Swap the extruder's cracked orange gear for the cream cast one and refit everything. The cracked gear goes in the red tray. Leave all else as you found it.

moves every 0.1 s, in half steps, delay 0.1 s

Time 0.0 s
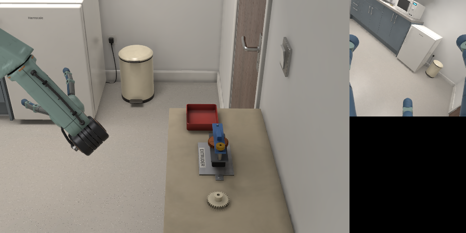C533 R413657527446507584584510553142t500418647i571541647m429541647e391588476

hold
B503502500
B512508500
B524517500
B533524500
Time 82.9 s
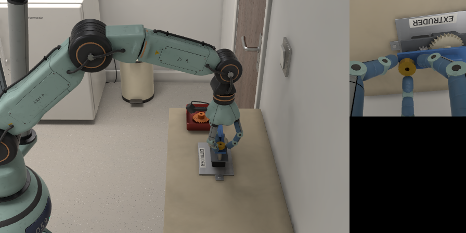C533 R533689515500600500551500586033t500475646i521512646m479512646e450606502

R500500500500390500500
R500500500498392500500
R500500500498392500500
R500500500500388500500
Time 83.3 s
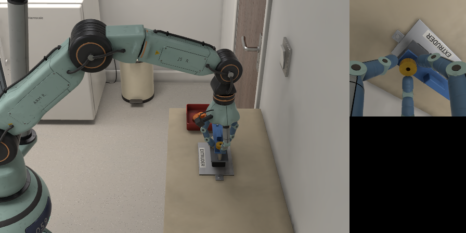C533 R533689515500600500471500596033t500475646i521512646m479512646e450606502

R500500500500388500500
R500500500500390500500t500504500i496498500m504498500
R500500500500390500500
R500500500500396500500t500504500i496498500
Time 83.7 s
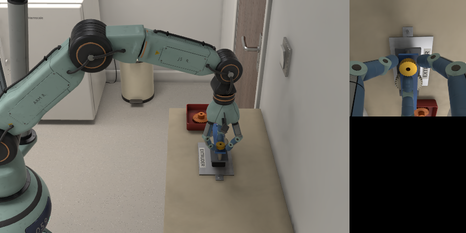C533 R533689515500600500410500543030t500477646i520511646m480512646e450606502

R500500500500436498500t500504500i496498500m504498500
R500500500500478498500t500504500i498499500m504498500
Rt500504500i501500500m501499500
Rt500502499i496497498m503498498
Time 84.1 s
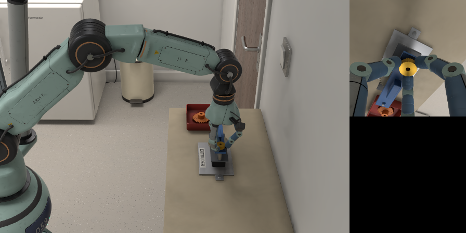C533 R533689515500600500400500505024t500481647i517510647m483510647e450606502

R500500500500508500500t500506497i490494495m509495495
R500500500500546500500t500508496i486492494m512493494
R500500500500588500500i488493494
R500500500500606500500i488494494
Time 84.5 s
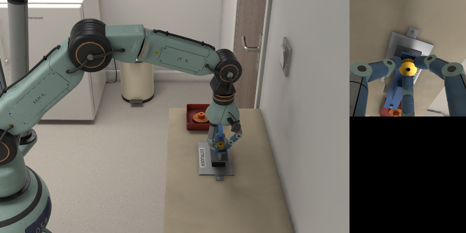C533 R533690515500600500404500529021t500482646i516509646m484509646e450606502

R500500500500608500500t500509496i486493493m512493494
R500500500502612500500t500510495i485492492m514492493
R500500500502612500500t500512495i484491492m515491492
R500500500500610500500
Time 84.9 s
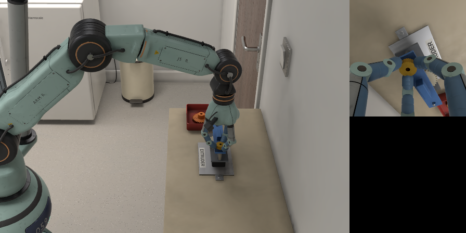C533 R533690515500600500457500590021t500482646i516509646m484509646e450606502

R500500500500610500500
R500500500502608500500m515492492
R500500500502608500500
R500500500502610500500
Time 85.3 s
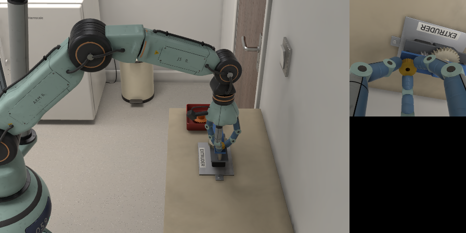C533 R533690515500600500538500593020t500482646i516509646m484509646e450606502

R500500500500610500500
R500500500500612500500
R502500500502610500500
R502500500502610500500
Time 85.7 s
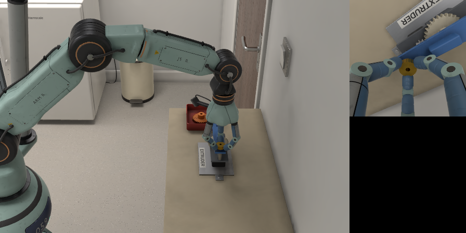C533 R533690515500600500594500535020t500482646i516509646m484509646e450606502

R500500500500610500500
R500500502500610500500t500512494i484493491
R500500500502608500500
R502500500502608500500
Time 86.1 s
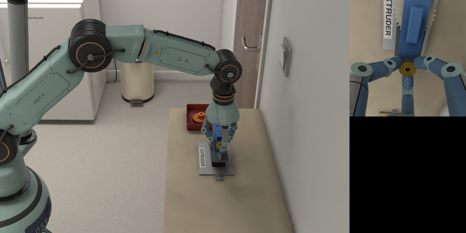C533 R533690515500600500589500454020t500482646i515509646m484509646e450606502

R502498500500610500500
R500498500500610500500
R500500500500610500500
R500500500500610500500
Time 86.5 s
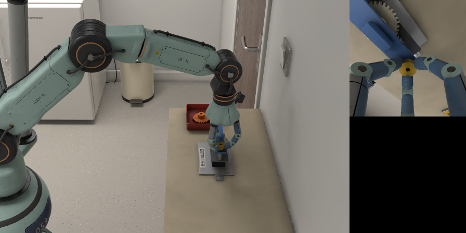C533 R533690515500600500526500403020t500482646i515510646m484509646e450606502

R500498500500610500500
R500498500500610500500
R500500500500610500500t500509496i489493494m512494494
R500498500500612500500t500503498i496498498m504498498
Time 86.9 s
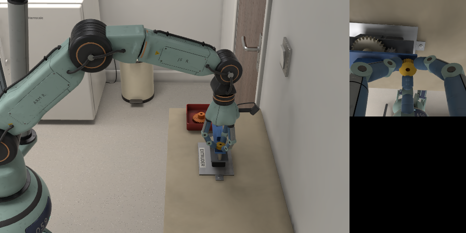C533 R533690515500600500446500416020t500482646i515510646m484509646e450606502

R500498500500594500500t500499500i501501500m499500500
R500500500500518500500t500497500i502502500m497501500
R500500500500436500500t500496500i503502500m497502500
R500500500500396500500
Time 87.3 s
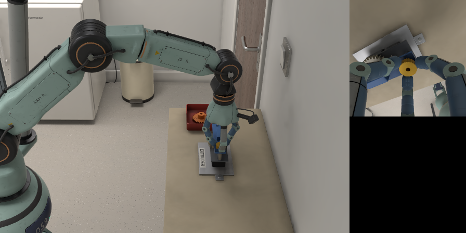C533 R533690515500600500420500440025t500480646i517511646m482510646e450606502

R500500500500390500500m498501500
R500500500500390500500t500498500i502501500m498501500
R500500500500392498500i502500500
R500500500500392498500
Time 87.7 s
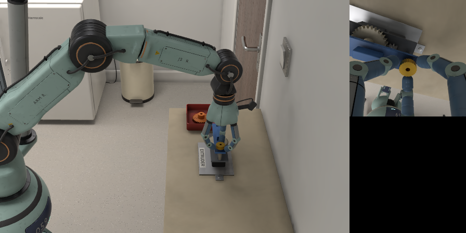C533 R533690515500600500489500401031t500477646i520512646m480512646e450606502

R500500500498388500500
R500500500498388500500
R500500500500390500500
R500500500500390500500
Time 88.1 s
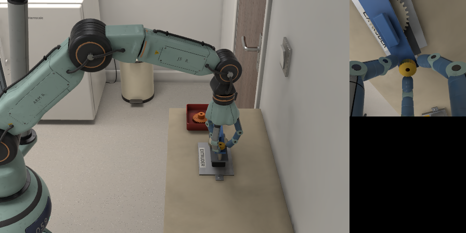C533 R533690515500600500567500426033t500476646i521512646m479512646e450606502

R500500500500392500500
R500500500500390500500
R500500500498390500500
R500500500498392500500
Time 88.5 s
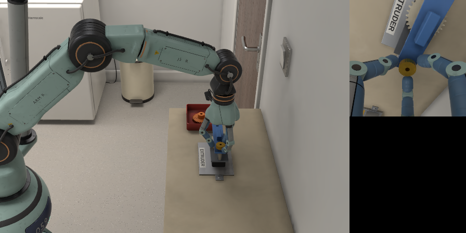C533 R533690515500600500600500499033t500476646i521512646m479512646e450606502

R500500500500388500500
R500500500500392500500
R500500500498390500500
R500500500498388500500
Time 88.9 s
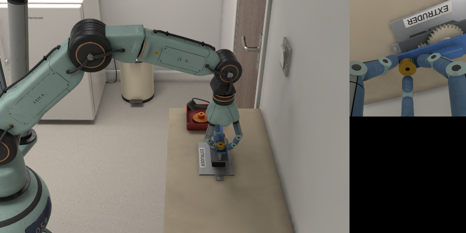C533 R533690515500600500569500573033t500476646i521512646m479512646e450606502

R500500500500388500500
R500500500500392500500
R500500500498392500500
R500500500498392500500
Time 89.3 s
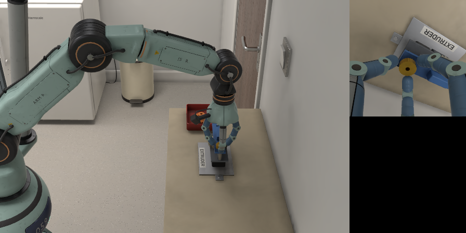C533 R533690515500600500492500600033t500476646i521512646m479512646e450606502

R500500500500388500500
R500500500500392500500
R500500500500390500500t500504500i496498500m504498500
R500500500498390500500
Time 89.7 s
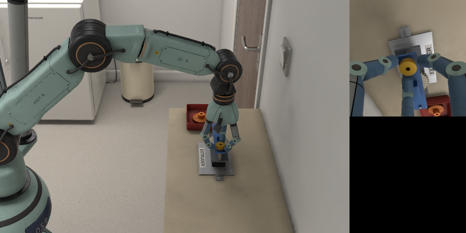C533 R533690515500600500420500561032t500476646i521512646m479512646e450606502

R500500500498398500500i496498500
R500500500500436500500t500504500i496498500m504498500
R500500500500478500500i500499500m504498500
Rt500499501m501499500
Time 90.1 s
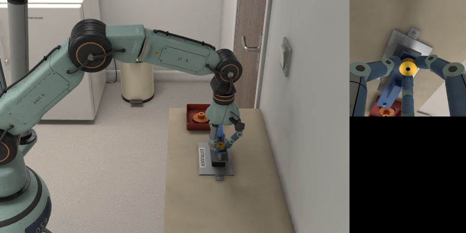C533 R533690515500600500400500506024t500480646i517511647m483510647e450606502

Rt500503498i494495497m506497497
R500502498500508500500t500507496i488493494m510494494
R500500498500546500500t500507497i490494495m508496496
R500500500500588500500t500507497i489494495m510495495
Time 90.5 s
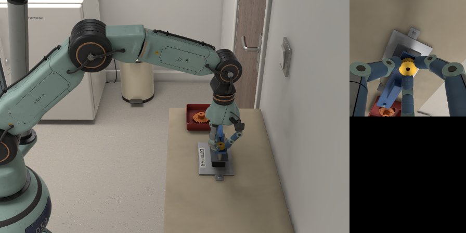C533 R533690515500600500401500512022t500481646i517509646m484509646e450606502

R500500500502608500500t500508497i488494494m511494494
R500500500502608500500t500509496i486493493m512492493
R500500500500608500500t500511495i484493492m513491493
R500500500500610500500m514490492
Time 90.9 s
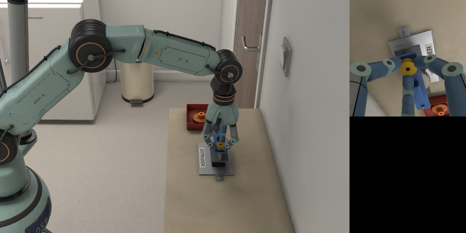C533 R533690515500600500439500579021t500482646i517509646m485509646e450606502

R500500500500610500500i484493492
R500500500500610500500
R500500500500610500500
R500498500502610500500
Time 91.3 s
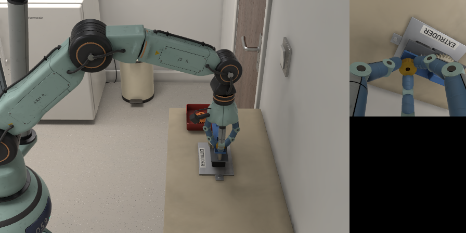C533 R533690515500600500518500598020t500482646i516509646m485509646e450606502

R500498500502608500500
R500500500500610500500
R500500500500608500500
R500500500500610500500
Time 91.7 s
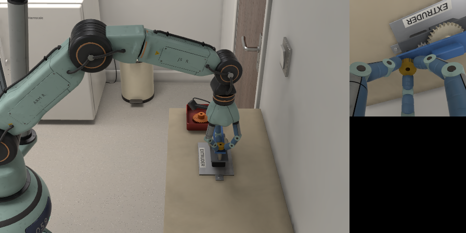C533 R533690515500600500585500553020t500482646i516509646m485509646e450606502

R500500500502610500500
R500498502502610500500t500511495i483494492m513490493
R500498502500610500500
R500500502500608500500
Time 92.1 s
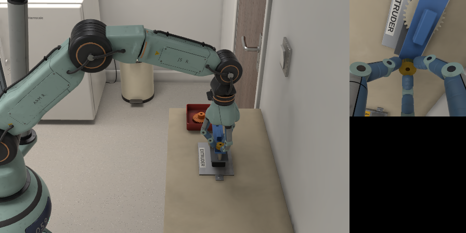C533 R533690515500600500596500472020t500482646i516509646m484509646e450606502

R500500500500608500500
R500500500500610500500
R500500500500610500500
R500500500500608498500
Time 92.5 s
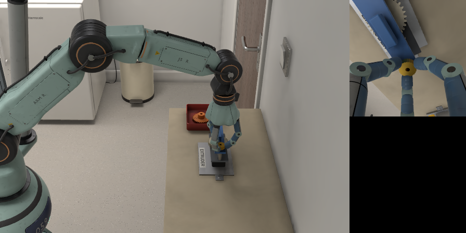C533 R533690515500600500545500411021t500482646i515510646m484508646e450606502

R500500500500608498500
R500500500502610500500i486492492m515491491
R502500500502610500500
R500500500500608500500t500508496i489494494m511493494
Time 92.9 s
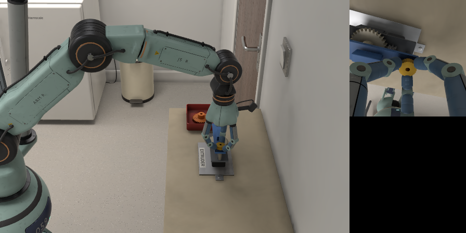C533 R533690515500600500464500407020t500482646i515509646m484508646e450606502

R500500500500608500500t500503499i496499499m504497499
R502500500500596500500t500499500i500501500m499500500
R502500500500518500500t500497500i502502500m497501500
R500500500500434500500t500496500i503502500m497501500
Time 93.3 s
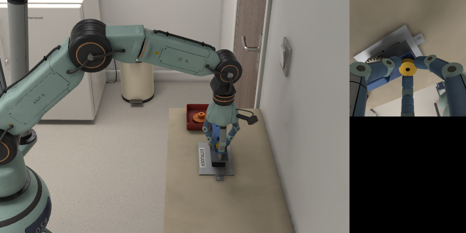C533 R533690515500600500413500451023t500481646i517510647m483510647e450606502

R500500500500398500500
R500500500500388500500t500499500
R500500500500390500500t500499500i502501500m498502500
R500500500500392500500
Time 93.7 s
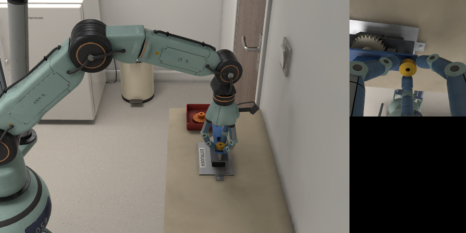C533 R533690515500600500469500405029t500477646i519512646m481510646e450606502

R500500500500388500500t500498501
R500500500500388500500i501500500
R500500500500392498500
R500500500500390498500
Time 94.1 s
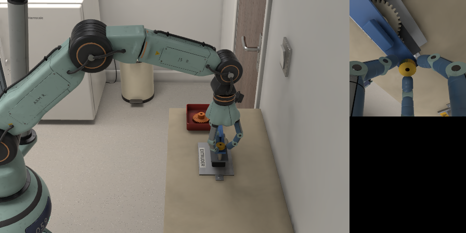C533 R533690515500600500550500413033t500476647i521512646m479512646e450606502

R500500500498392500500
R500500500498390500500
R500500500500390500500
R500500500500388500500
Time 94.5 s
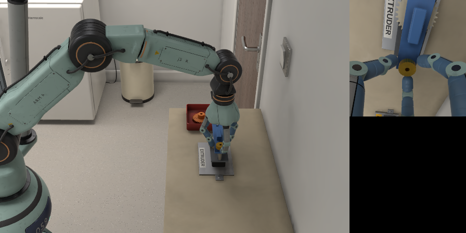C533 R533690515500600500598500479033t500475647i521512646m479512646e450606502

R500500500498392500500
R500500500498390500500
R500500500500390500500
R500500500500388500500
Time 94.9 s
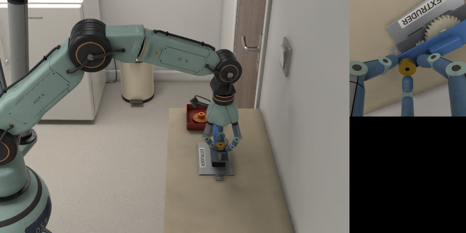C533 R533690515500600500582500558033t500475647i521512646m479512646e450606502

R500500500498390500500
R500500500498392500500
R500500500500390500500
R500500500500388500500
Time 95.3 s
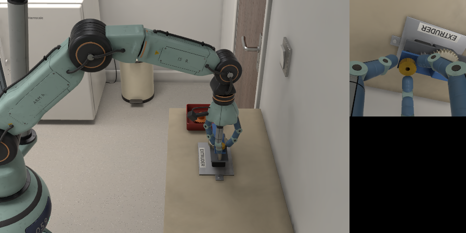C533 R533690515500600500512500599033t500475647i521512646m479512646e450606502

R500500500498390500500
R500500500498390500500
R500500500500392500500
R500500500500390500500t500505500i496498500m504498500
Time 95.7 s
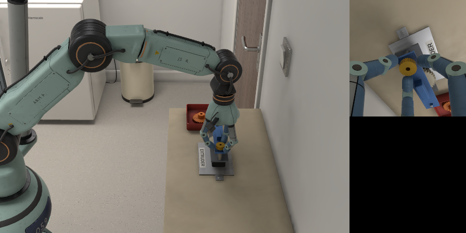C533 R533690515500600500435500576033t500475647i521512646m479512646e450606502

R500500500500388500500
R500500500498396500500t500505500i496498500m504498500
R500500500500436500500t500505500i496497500m504498500
R500500500500478500500t500505500i496497500m504498500
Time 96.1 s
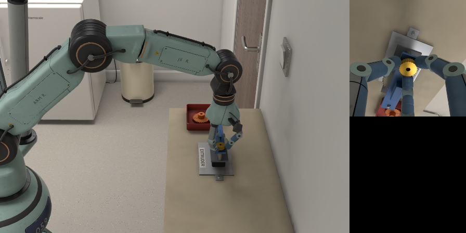C533 R533690515500600500400500509024t500480647i518511647m482510647e450606502

Rt500501500i500499500m504498500
Rt500505498i494496497m506497497
R500502500500508500500t500509495i488492493m512493493
R500502500500546500500t500510495
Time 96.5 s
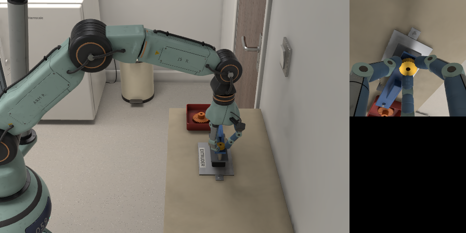C533 R533690515500600500400500506022t500482647i517510647m484509647e450606502

R500500500500588500500
R500500500500606500500i488494494
R500500500500610500500t500510495i486493493m511492494
R500500500502610500500t500512495i485493492m513491493
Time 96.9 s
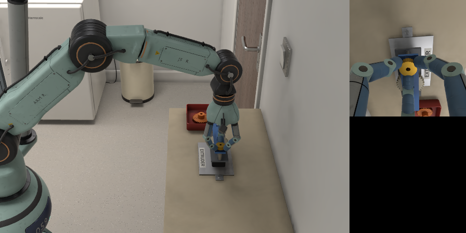C533 R533690515500600500424500565020t500482646i517509646m485509646e450606502

R500500500502610500500t500513494i483492491m514490492
R500500500500612500500
R500500500500608500500
R500498500500608500500
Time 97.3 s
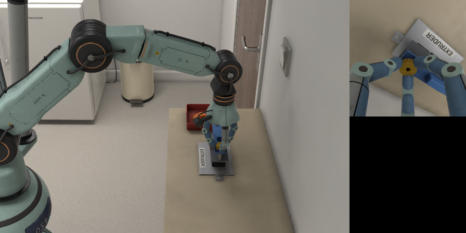C533 R533690515500600500497500600020t500482646i516509646m485509646e450606502

R500498500500610500500
R500500502502610500500
R500500502502608500500
R500500500500608500500
